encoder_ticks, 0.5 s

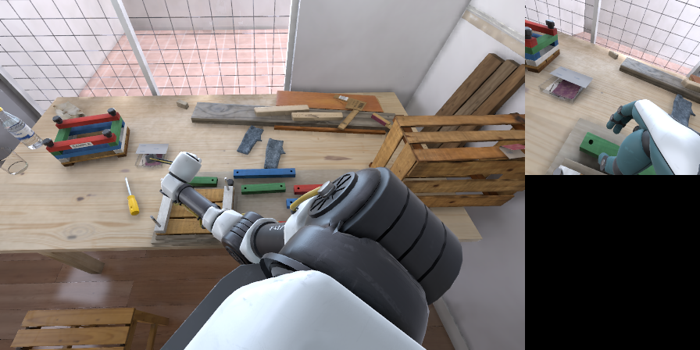R joints 24 0 59 -24 -48 70, 606 -269 86, 28 22 -93, 62 -79 0, 39, tips 15 20 124, 24 74 125, 7 74 125, -10 40 66, -21 39 59. Torso joints 450. Base. Head -51 54. Camera 39 -60 793, 37 -45 -81, -77 -64 0
2325,2047,2722,1773,1507,2839,39,15,20,124,24,74,125,7,74,125,-10,40,66,-21,39,59,450,0,0,2048,1473,2660

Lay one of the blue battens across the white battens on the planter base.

2336,2049,2657,1752,1559,2873,28,15,30,123,24,69,124,7,69,124,-10,40,64,-21,39,58,450,0,0,2048,1473,2660
